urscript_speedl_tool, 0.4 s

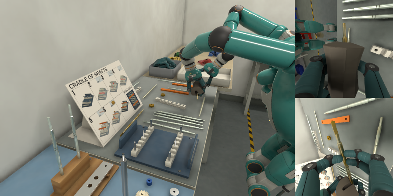R 306 429 1102, -58 79 17, 73 61 -31, 3, tips 0 -10 128, 12 8 129, -12 12 131. L 291 448 984, 37 92 -15, -85 40 35, 1, tips 0 9 142, 12 -10 144, -12 -8 143. Base. Camera 554, 0 43 90, 100 -1 0

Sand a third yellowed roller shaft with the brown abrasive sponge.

speedl(in_tool([0.000, 0.000, 0.000, 0.00, 0.00, 0.00]), a=5) # right
rq_move(255) # right
set_thumb([0.000, 0.000, 0.000]) # right
set_index([0.000, 0.000, 0.000]) # right
set_middle([0.000, 0.000, 0.000]) # right
speedl(in_tool([0.005, -0.001, 0.000, 0.02, -0.01, 0.00]), a=5) # left
rq_move(244) # left
set_thumb([0.000, 0.014, 0.008]) # left
set_index([0.000, -0.012, 0.006]) # left
set_middle([0.000, -0.013, 0.008]) # left
set_base([0.000, 0.000, 0.000])
